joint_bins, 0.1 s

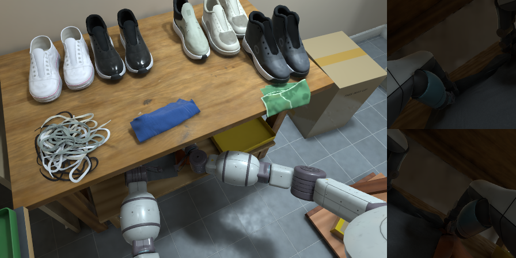R joints 90 7 -66 63 -47 -48 96, 1038 112 398, 74 3 -67, 67 2 74, 0, tips 20 49 154, 31 64 156, 6 59 153. L joints 76 30 -29 71 28 -18 11, 1043 292 382, 56 -10 -82, -81 15 -57, 0, tips 19 -53 152, 31 -61 154, 6 -62 154. Torso joints 90. Base. Camera 342 345 1495, 50 -25 -83, -43 -90 1

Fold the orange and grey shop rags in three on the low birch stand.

128 128 128 128 128 128 128 0 128 128 128 128 128 128 128 128 128 128 128 128 128 128 128 128 0 128 128 128 128 128 128 128 128 128 128 128 128 128
